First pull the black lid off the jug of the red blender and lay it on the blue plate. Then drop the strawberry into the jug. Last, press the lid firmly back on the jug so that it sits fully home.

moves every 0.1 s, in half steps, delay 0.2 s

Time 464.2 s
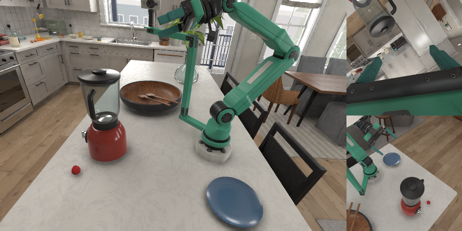C531 R490515402411539477506460409110

hold
R491504502495504496500
R477510503486510488500
R461518505471520479500
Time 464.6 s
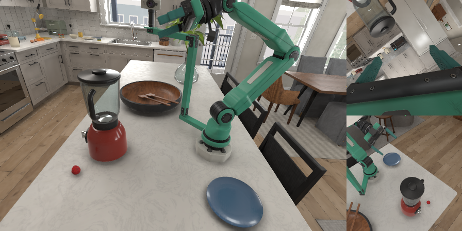C531 R490515402411539477506460409110

R446524506458530469500
R438526508448538462500
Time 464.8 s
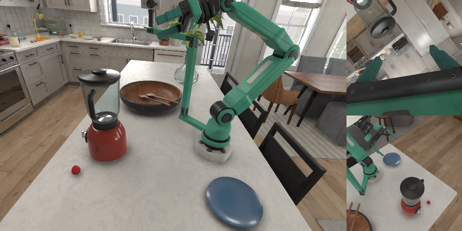C531 R487516402412542478500454411110

R436528509441546457466
R438526508440550455500
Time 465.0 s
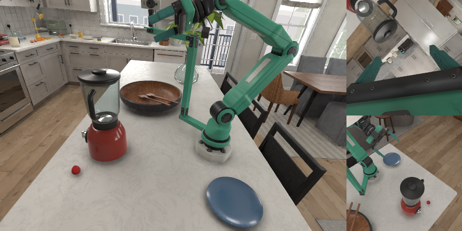C531 R482518403414548481487444419110

R441524508440554455500
R445522507440556455500
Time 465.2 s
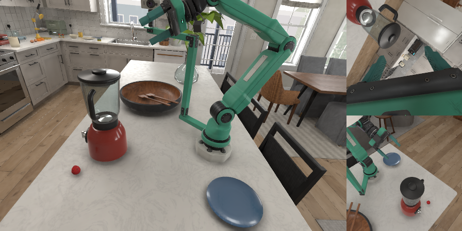C531 R477520403418555483469434432076

R448520508441560457500
R451520508444562457500
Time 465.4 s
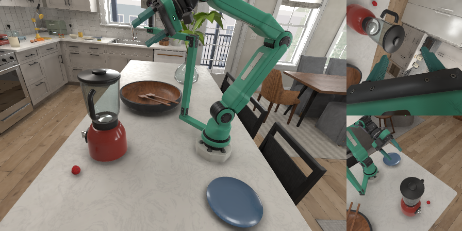C531 R473522404423562486452429449076

R451518508447564458500
R452518507451566460500
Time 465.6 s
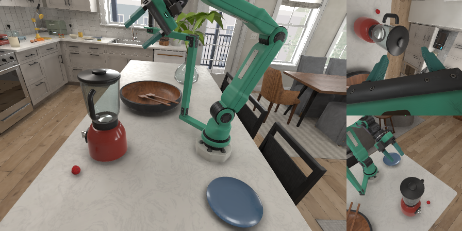C531 R469523404429569488436429469076

R452518507452568461500
R454518505455572461500
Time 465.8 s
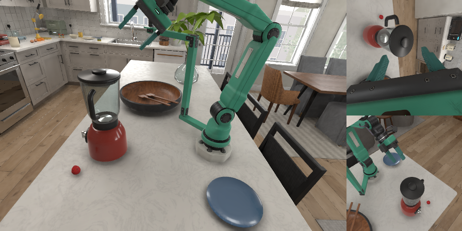C531 R465525405435576490425435491076

R455520507457574460500
R454520505461576462500
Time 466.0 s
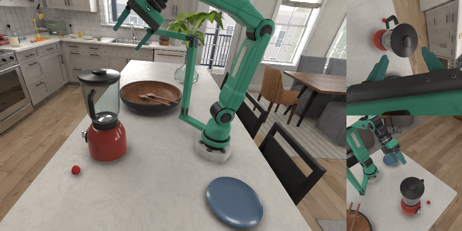C531 R461526405442581491419443514076

R454520505463576463500
R452520507466578463500
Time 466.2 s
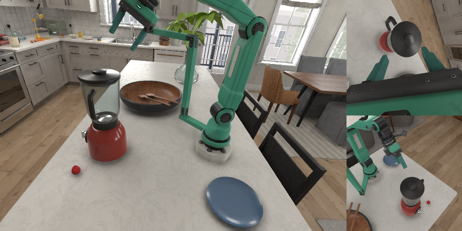C531 R458528406450586493418455537076

R452522507471580462500
R451526508473582462500
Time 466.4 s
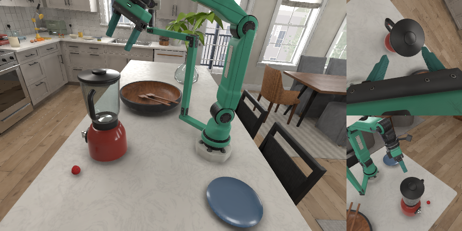C531 R454529406457590494424468557076

R449528506477584464500
R448536505481582466500
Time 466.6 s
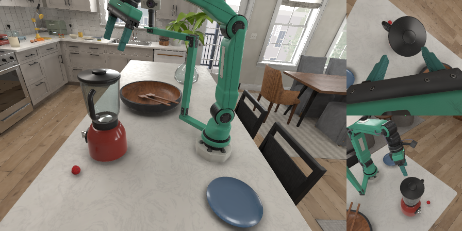C531 R450531407466594496436480574076

R448544505484582467500
R458548505488572471500
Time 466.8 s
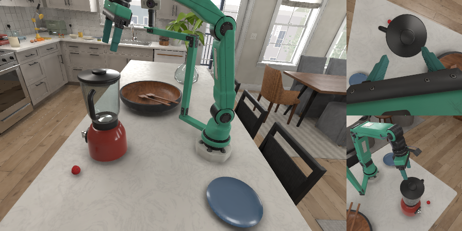C531 R446533407475597497453490588076

R468548504493558478500
R481538502496538485500
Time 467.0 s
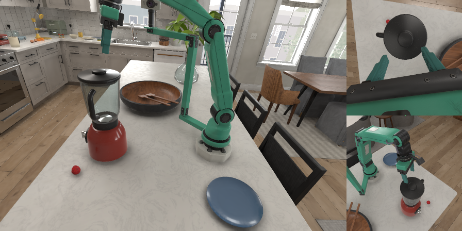C531 R442537407483598498473497596076

R490524500498522491500
hold
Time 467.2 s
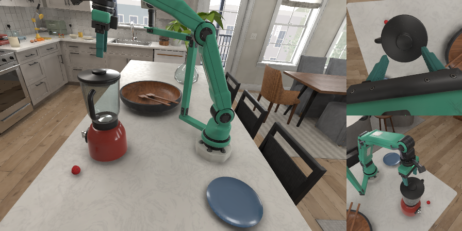C531 R441541408488599499485499599076

hold
R500502500
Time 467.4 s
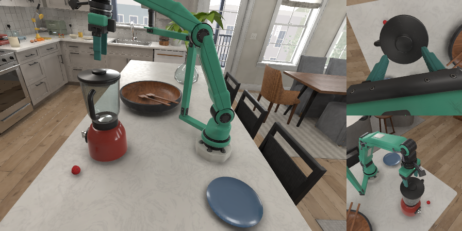C531 R440542408489599499489500599076

hold
hold
R496508501
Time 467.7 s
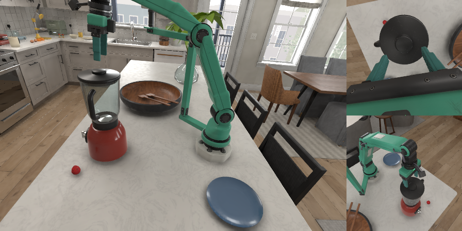C531 R440542408489599499490500599076

R490524500
R486544498
R484564499
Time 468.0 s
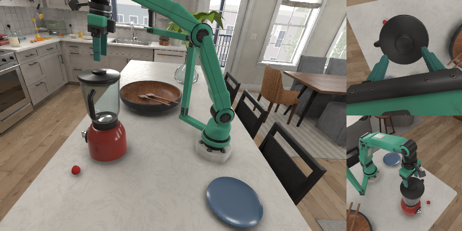C531 R440542408489599499490500599076

R486566498
R492558499
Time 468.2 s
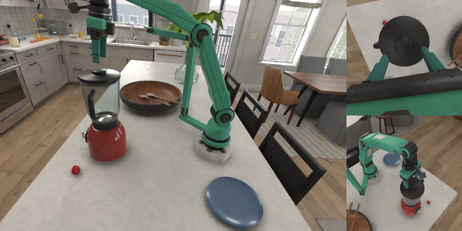C531 R439546407489599499490500599076

R494540499
hold
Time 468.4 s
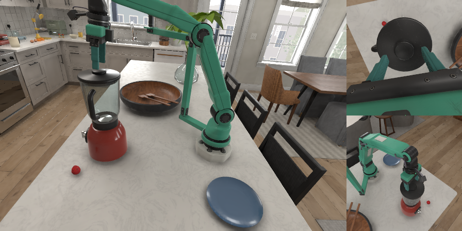C531 R437552407489599499490500599076

hold
R500504500
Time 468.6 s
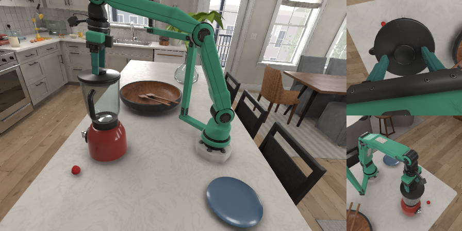C531 R437555407489599499490500599076

hold
hold
